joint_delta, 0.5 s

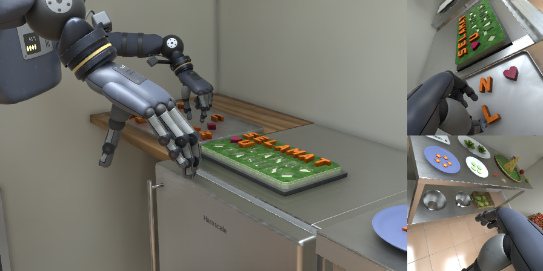R joints -6 104 2 122 75 -49 43, 473 -386 252, 0 0 -100, 100 0 0, 96, tips 15 -12 123, 21 106 124, 4 106 125, -13 107 122, -28 104 102. L joints -45 53 42 99 93 -61 -53, 323 535 52, 0 -1 -100, -88 48 0, 20, tips 15 -23 124, 15 -71 126, 6 -44 73, -10 -41 66, -21 -39 59. Torso joints 772. Base. Camera 696 -1068 510, -20 93 -30, 98 21 -2

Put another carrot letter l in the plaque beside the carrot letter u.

R499501501500500500501500 L505499493489503498483499t500500500i500501500m500501501r500500500l500500500 B500500500
